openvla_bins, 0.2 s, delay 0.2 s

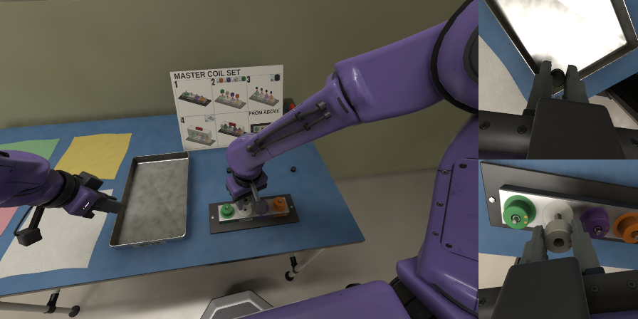R 18 121 567, 0 64 77, 89 -35 30, 32. L -317 113 490, 17 41 90, 84 41 -35, 18. Base. Head -12 50. Camera 603, 0 -64 -77

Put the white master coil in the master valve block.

128 130 130 128 128 128 1 128 128 128 128 128 128 0 128 128 128 128 128
